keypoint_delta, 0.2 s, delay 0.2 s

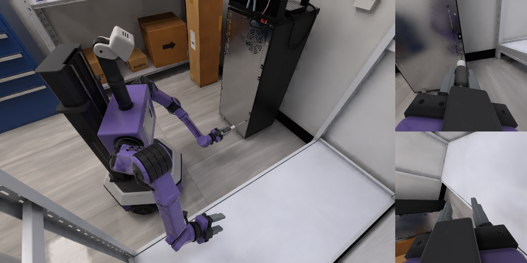R 73 868 231, 79 50 36, -18 74 -65, 47. L 194 1068 928, 86 0 51, 47 35 -81, 29. Base. Camera 1312, -2 76 65, 100 3 0

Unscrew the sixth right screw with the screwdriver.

R500500500 L503500502493505512507492488 B500500500
